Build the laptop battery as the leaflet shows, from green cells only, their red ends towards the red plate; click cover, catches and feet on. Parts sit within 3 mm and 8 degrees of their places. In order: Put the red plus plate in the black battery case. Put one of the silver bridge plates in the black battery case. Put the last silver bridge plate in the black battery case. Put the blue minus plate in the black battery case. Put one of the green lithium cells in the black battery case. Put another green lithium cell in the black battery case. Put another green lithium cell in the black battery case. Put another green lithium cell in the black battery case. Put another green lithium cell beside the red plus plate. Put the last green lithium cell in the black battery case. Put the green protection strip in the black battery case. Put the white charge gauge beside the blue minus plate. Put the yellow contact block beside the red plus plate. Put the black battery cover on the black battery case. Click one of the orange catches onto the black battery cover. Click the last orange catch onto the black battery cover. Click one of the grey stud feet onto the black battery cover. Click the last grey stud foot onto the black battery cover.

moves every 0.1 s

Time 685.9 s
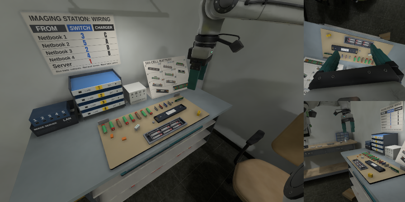C535 R541548348500600500443500418094e616502307 E445535

hold
B501501497
B502502488
B504504477
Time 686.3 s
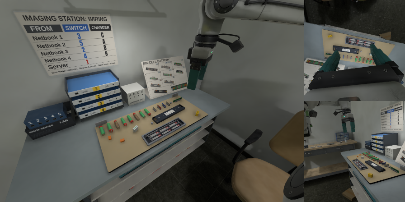C535 R543549351500600500441500419094e615503308 E445535

B506507467
B507509457
B509510447
B511511439
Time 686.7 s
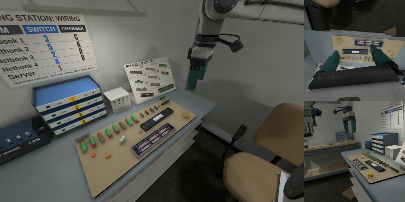C535 R542548349500600500440500420094e614501306 E445535

B512513433
B513514429
B513514426
B513514424
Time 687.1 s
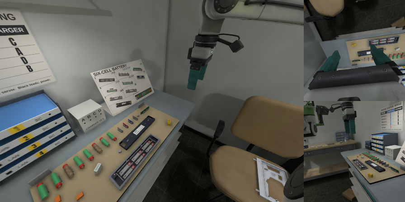C534 R548549351500600500440500420094e619502308 E445535

B514514425
B513514428
B512513432
B511512438
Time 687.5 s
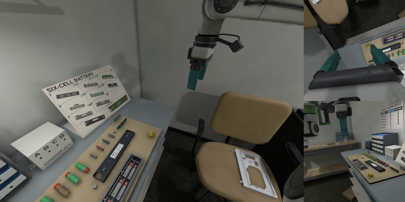C535 R548551354500600500441500419094e620504312 E445535

B509511446
B508509455
B506507464
B504505475
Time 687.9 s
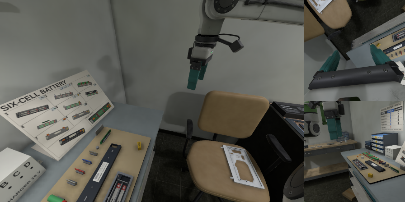C534 R544549351500600500442500419094e618503309 E445535

B503502487
hold
hold
hold
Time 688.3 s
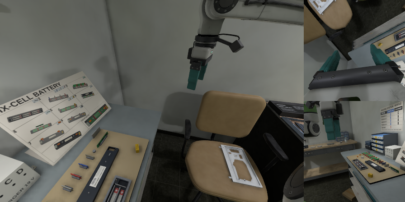C535 R543550348500600500443500418094e617504307 E445535

hold
B500500500 E502501
E515506
E541517
E573530
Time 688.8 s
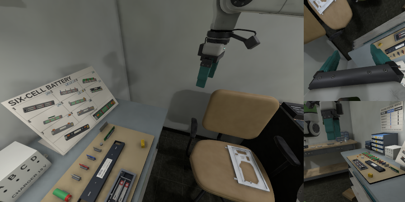C536 R548545346500600500438500422094e620499300 E451537

E603542
E627552
E643559
E648561
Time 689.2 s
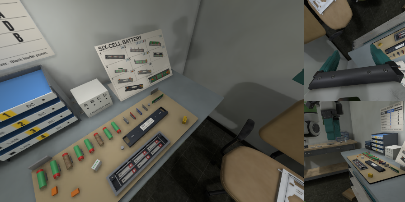C548 R602543310500600500407500462094e642496235 E483551

E642558
E625551
E599541
E566527
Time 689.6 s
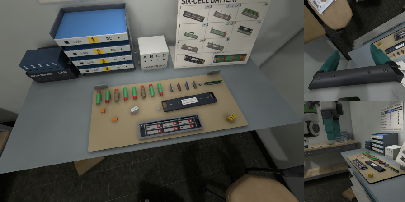C562 R629541247500600500402500518094e622494162 E514563

hold
hold
hold
hold
hold
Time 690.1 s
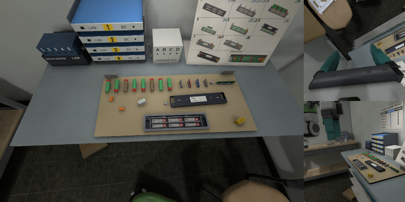C565 R629540230500600500405500531094e611494146 E518565

hold
hold
R498508502500499500460
R496519504500498500460
R494529507500497500460
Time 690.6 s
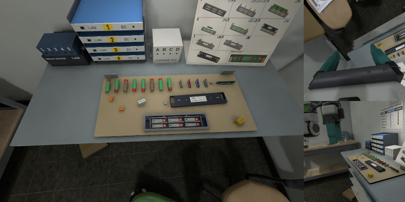C565 R628545231500600500405500530094e612496147 E518565

R492536509500496500500
R488540513500496500500e511518508
R485541517500496500500e512517512
R482540520500495500500
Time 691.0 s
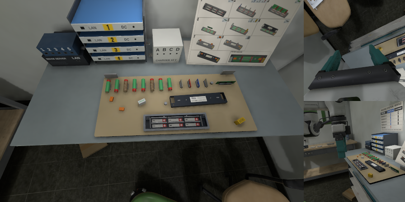C565 R622563237500600499403500524083e617504150 E518565

R480539522501495500460
R478536525501495500460
R477534527500495500460
R475531529500495500460
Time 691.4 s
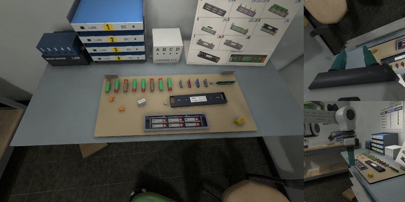C565 R613578248500600499401500516047e624513161 E518565

R474528530501496499464e513514537
R473526531501496499500
R472523532500496500500
R471521533500496500500
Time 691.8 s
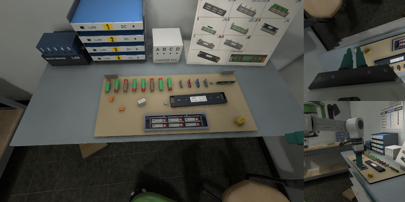C565 R601589262500600499401500510015e629519178 E518565

R470520533500496500500
R470518534501496500500
R470516535501497500500
R469514535500497500500e497511548
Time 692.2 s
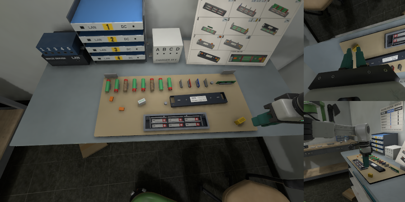C565 R588596276500600500400500505015e630526199 E518565

R469513535500497500500e493508551
R469512536501496500500
R468512536
R468509536500497500500
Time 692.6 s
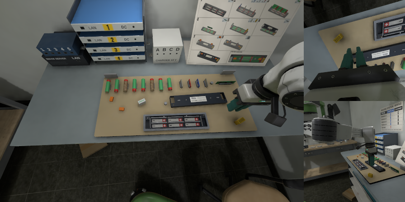C565 R575602292500600500400500501015e626531220 E518565

R468509536500497500500
R469507536501497500500
R468507536501498500500e478505542
R468506537e475503542
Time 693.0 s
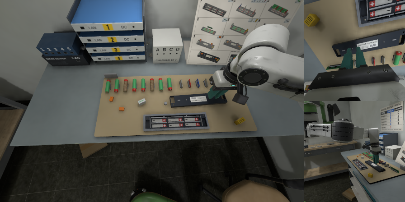C565 R561606307500600500400500497015e618535240 E518565

R468505537e473503540
R469504535
R471503533
R476502527
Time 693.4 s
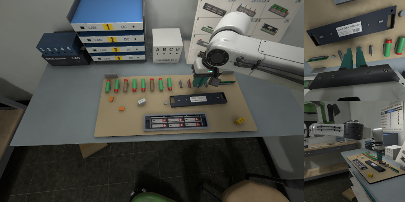C565 R549607322500600500400500497015e606537256 E518565

R482501520
R491501511
hold
hold
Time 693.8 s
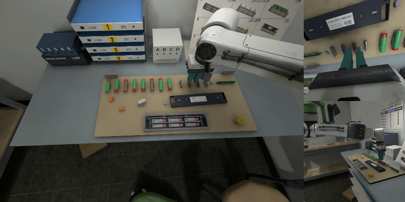C565 R545608326500600500400500497015e601538261 E518565

R500499499
hold
R500503500
R500509500500499500500
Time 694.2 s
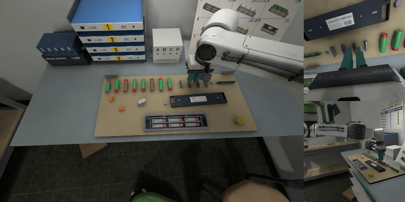C565 R545609326500600500400500497015e601538261 E518565

R500513500
R500515500
R500512500e499504500
hold
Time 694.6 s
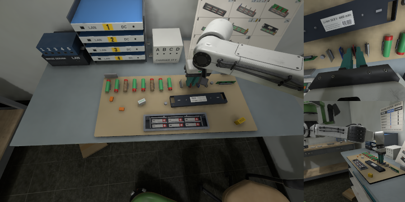C565 R545614326500600500400500496015e600541261 E518565

hold
hold
hold
R500499500500500500485
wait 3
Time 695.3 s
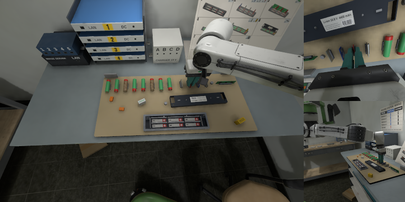C565 R545614326500600500400500496006e600541261 E518565

hold
R500500499
R500499499
R500492499
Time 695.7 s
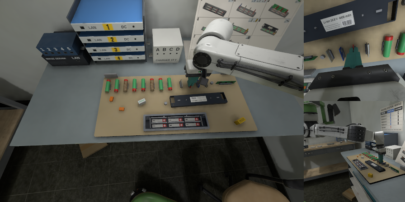C565 R545614326500600500400500496002e600541261 E518565

R500483497
R501476487
R503475475
R505481462e522487479
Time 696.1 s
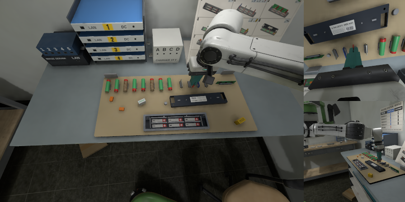C565 R546605321500600500400500496002e604536258 E518565

R505488453e525490473
R505494448e524498470
R506498447e523501468
R505502447e521502468
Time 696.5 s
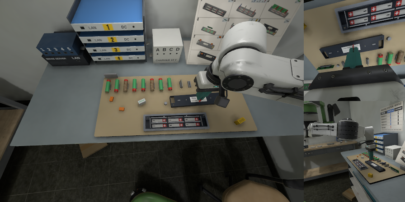C565 R548602300500600501400500496002e614535245 E518565

R505503450e519501469
R504509458
R503516469
R502518483
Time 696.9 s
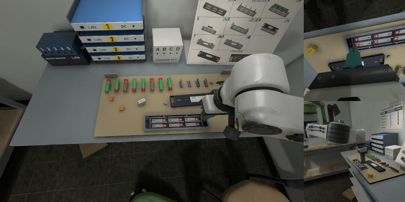C565 R550605282500600501400500496002e621537234 E518565

R501516494
R500510499
hold
hold
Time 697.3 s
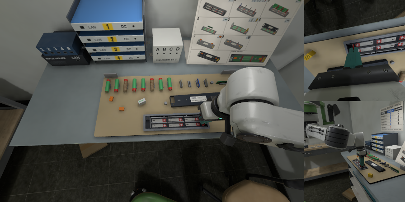C565 R550610280500600500400500496002e621540232 E518565

hold
R500500501
hold
R500502500
R500503500
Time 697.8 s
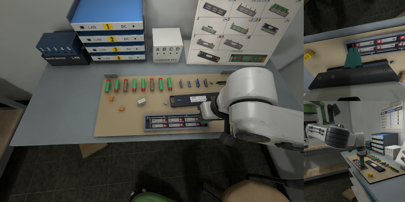C565 R550610280500600500400500496002e621540233 E518565

R500504500
R500500500
hold
hold
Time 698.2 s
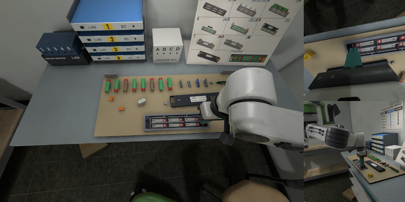C565 R550611280500600500400500496002e621540233 E518565

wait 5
R500500500500500501500
hold
hold
R500501500
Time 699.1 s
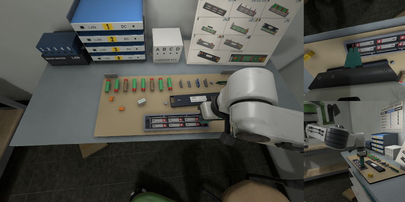C565 R550611281499600500400499496002e621541232 E518565

R500502500
R500503500
R500503500
R500503500
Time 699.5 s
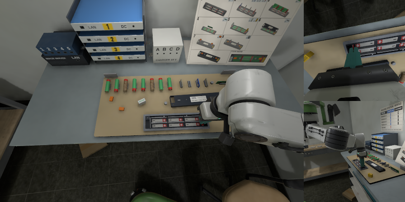C565 R550612281499600500400499496002e621541232 E518565

R500503500
hold
R500501499
hold
hold
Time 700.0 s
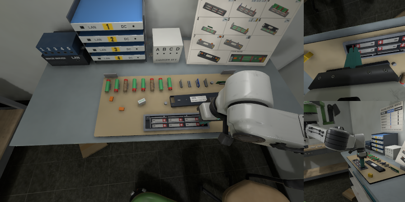C565 R550613281499600500400499496002e621542232 E518565

R500500500500500500514
hold
hold
hold
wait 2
